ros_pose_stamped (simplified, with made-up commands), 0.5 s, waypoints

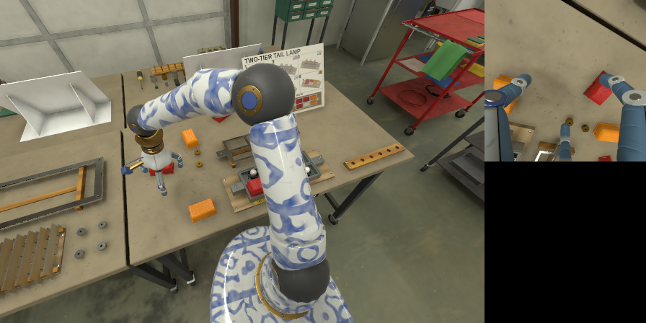R 460 290 964, 6 11 -99, 100 -1 5, 116, tips 0 -66 147, 57 33 147, -57 33 147. Base. Camera 12 132 1548, 59 -16 -79, -26 -97 0
pose: {position: {x: 0.4597, y: 0.2900, z: 0.9643}, orientation: {x: -0.707, y: -0.704, z: -0.059, w: 0.020}}
gripper: {position: 0.1163}
thumb: {thumb_x: 0.0000, thumb_y: -0.0661, thumb_z: 0.1469}
index: {index_x: 0.0574, index_y: 0.0329, index_z: 0.1468}
middle: {middle_x: -0.0573, middle_y: 0.0331, middle_z: 0.1469}
base: {forward: 0.0000, left: 0.0000, turn_left: 0.000}

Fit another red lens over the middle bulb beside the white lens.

pose: {position: {x: 0.6302, y: 0.1730, z: 0.9645}, orientation: {x: -0.763, y: -0.613, z: -0.205, w: -0.020}}
gripper: {position: 0.1175}
thumb: {thumb_x: 0.0000, thumb_y: -0.0666, thumb_z: 0.1468}
index: {index_x: 0.0580, index_y: 0.0333, index_z: 0.1467}
middle: {middle_x: -0.0579, middle_y: 0.0334, middle_z: 0.1468}
